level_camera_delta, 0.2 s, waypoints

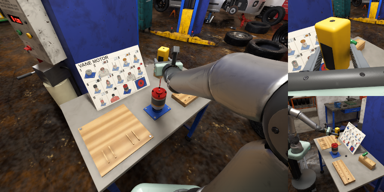R 88 326 564, -13 19 97, 99 0 13, 55. Base. Head 2 45. Camera 645, 0 71 70, 100 0 0

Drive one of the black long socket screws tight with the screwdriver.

R500501496500500500490 B500500500 E499500
